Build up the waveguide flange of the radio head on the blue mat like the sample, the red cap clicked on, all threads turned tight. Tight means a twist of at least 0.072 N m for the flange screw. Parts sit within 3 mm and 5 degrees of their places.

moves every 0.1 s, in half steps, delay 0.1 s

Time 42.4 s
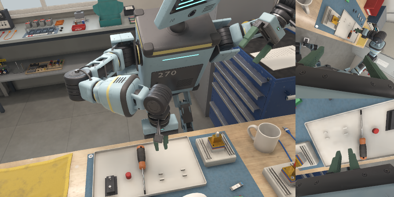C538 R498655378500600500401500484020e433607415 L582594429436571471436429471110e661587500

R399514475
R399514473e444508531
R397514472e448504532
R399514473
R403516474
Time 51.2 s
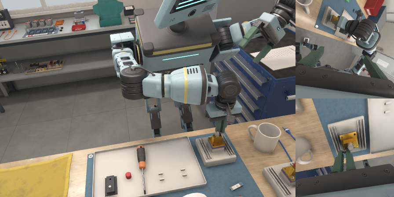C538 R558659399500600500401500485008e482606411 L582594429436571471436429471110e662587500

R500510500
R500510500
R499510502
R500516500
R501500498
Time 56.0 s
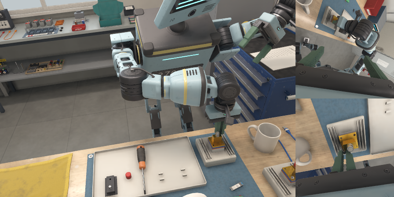C538 R557661399500600500401500485008e481607411 L582594429436571471436429471110e662587500

R499504504
R501504503
hold
R504504501
R504504499
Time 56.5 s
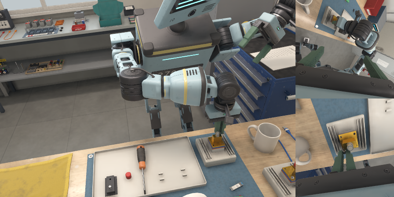C538 R557661399500600500401500485008e481607411 L582594429436571471436429471110e662587500

R504504499
R504506499
R506506500
R505504498
R501504496
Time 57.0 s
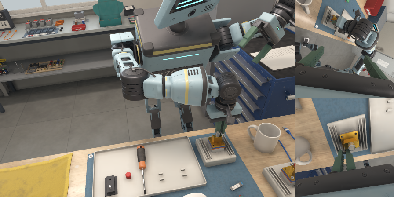C538 R558661400500600500401500485008e482607411 L582594429436571471436429471110e662587500

R501504496
R500506494
hold
R499504496
R497504497
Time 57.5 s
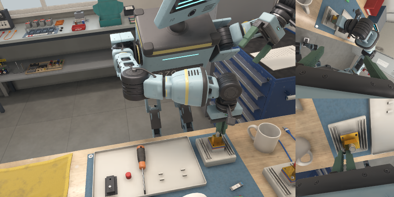C538 R558661399500600500401500485008e483607411 L582594429436571471436429471110e662587500

R497506497
R497504497
R497504497
R494506498
hold
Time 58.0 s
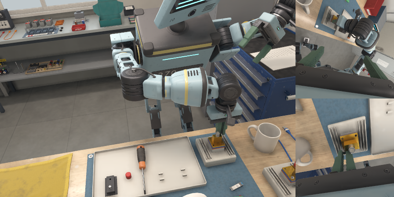C538 R558661398500600500401500484008e482608411 L582594429436571470436429471110e662587500

R495504496
R496504499
R498506499
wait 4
R496506499
R496504501
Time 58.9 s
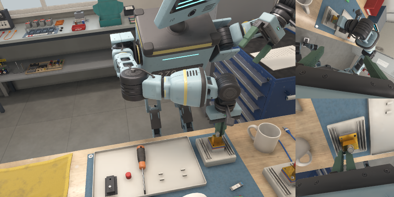C538 R557661398500600500401500485008e481608411 L582594429436571471436429471110e662587500

hold
R497506503
R497504503
R497504503
R497506503
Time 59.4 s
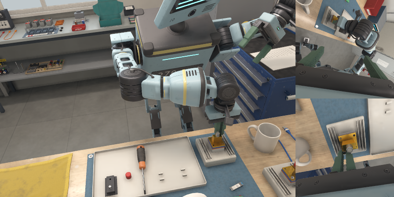C538 R557661399500600500401500485008e481608411 L582594429436571471436429471110e662587500

R499504504
R501504504
hold
R499506502
R500506500
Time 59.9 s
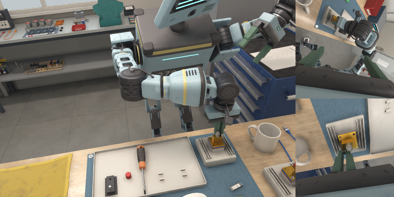C538 R557662399500600500401500485008e481608411 L582594429436571471436429471110e662587500

hold
hold
hold
hold
R502506501
R504506501
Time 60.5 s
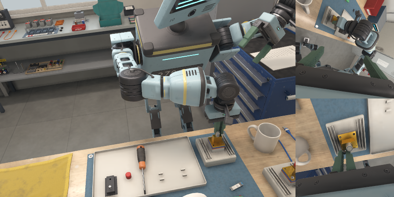C538 R557662399500600500401500485008e481608411 L582594429436571471436429471110e662587500

R504504501
R504504499
R506504502
R504504501
hold
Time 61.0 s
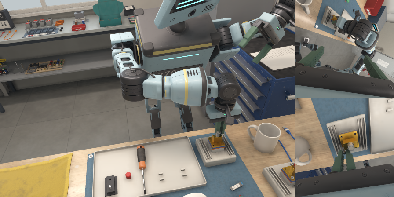C538 R558662400500600500401500485008e482608411 L582594429436571471436429471110e662587500

R503504499
R505504498
R503506497
R502506494
R502504494
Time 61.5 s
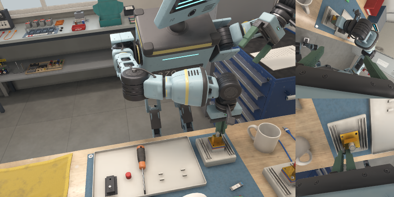C538 R558662400500600500401500485008e482608411 L582594429436571470436429471110e662587500

R500504494
hold
R498506495
R498504495
hold
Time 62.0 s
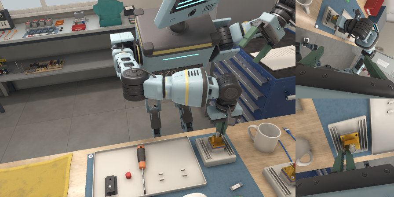C538 R558662399500600500401500484008e482608411 L582594429436571471436429471110e662587500

R497504497
R497506497
R495504496
R494504498
R493504495
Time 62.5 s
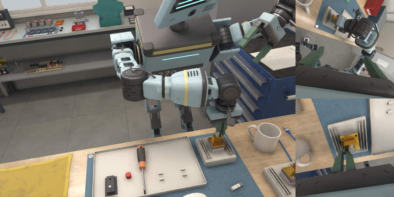C538 R558662398500600500401500484008e482608411 L582594429436571470436429471110e662587500

R493506495
R494504498
hold
R496504501
R497506501
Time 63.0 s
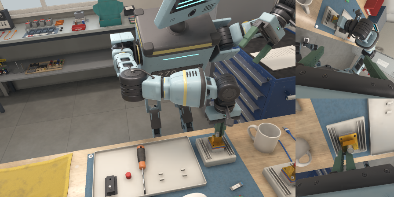C538 R557662398500600500401500484008e481608411 L582594429436571471436429471110e662587500

R501504504
R499504502
R499504497
hold
hold
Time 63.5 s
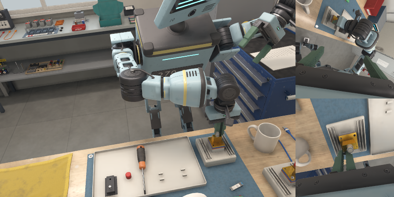C538 R557662399500600500401500484008e481608411 L582594429436571471436429471110e662587500

R498506499
R500506500
R501504503
R504504501
R504504501500502500500
R504504501500504500500
